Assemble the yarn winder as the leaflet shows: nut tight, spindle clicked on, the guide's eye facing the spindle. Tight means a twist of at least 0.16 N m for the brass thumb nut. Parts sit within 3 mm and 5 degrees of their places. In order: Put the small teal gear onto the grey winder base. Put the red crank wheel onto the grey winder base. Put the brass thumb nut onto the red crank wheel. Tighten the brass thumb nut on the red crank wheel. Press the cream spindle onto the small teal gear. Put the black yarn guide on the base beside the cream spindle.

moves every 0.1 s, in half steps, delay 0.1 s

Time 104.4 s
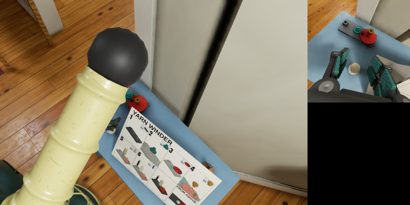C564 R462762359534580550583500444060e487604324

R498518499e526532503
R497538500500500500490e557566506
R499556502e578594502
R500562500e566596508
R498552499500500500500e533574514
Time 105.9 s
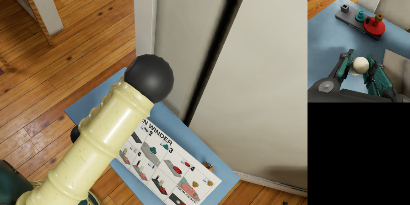C564 R461780359534580550583500444033e503630327

hold
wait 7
R503484505
R507468516
R518458541500496500500e488444480
R529454565500494500500
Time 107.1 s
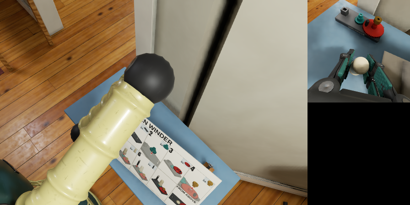C564 R463776361533580550583500444033e501623325

R535456580498494499500
R538458586500494500500e478446482
R541462588500494500500
R541466588500494500500
R539474589500494500500e480480502
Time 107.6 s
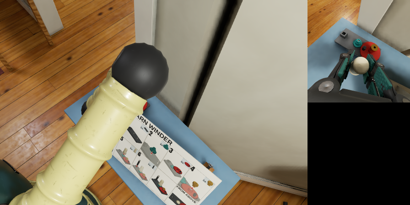C564 R473765384531580551586500449033e496610321

R538482586500494500500e480488509
R533496571501494498500e486504514
R523512550e497518516
R512522526e507526514
R505522509e511524509
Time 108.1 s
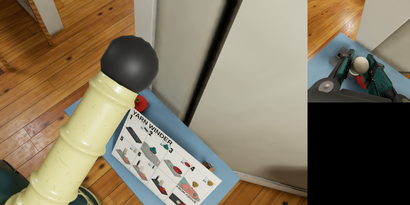C564 R481764403529580553588499453033e493612324

R498514499500498500500e507514504
Re503504500
hold
hold
R499502502
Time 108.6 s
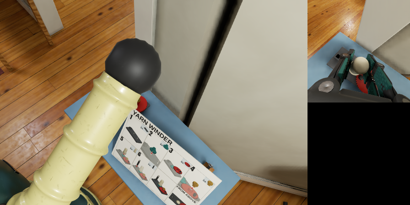C564 R481766403528580553589499454033e494614325

R497504503
R497506503
R499508502
R500514500
R500516497
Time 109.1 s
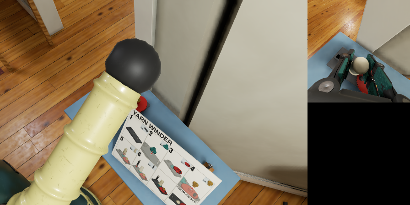C564 R481768404528580553589499454033e495616326

R500510497
hold
hold
R500504500
R500510500
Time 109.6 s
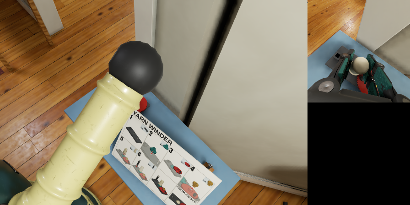C564 R481770403528580553589499454033e495617326

R500514500
R500516500
R500522500e502518510
R500526500e502520510
R500526500e502520510
